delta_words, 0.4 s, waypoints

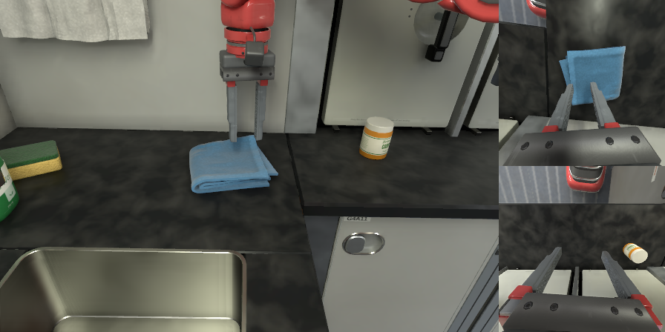R 452 147 521, 0 100 0, -100 0 9, 80. L 0 254 519, 0 100 -2, -98 0 -21, 33. Camera 324, 1 53 85, 100 -3 0

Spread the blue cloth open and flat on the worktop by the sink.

R right 0 tipaway 0 L right 2 down 44 cw 1
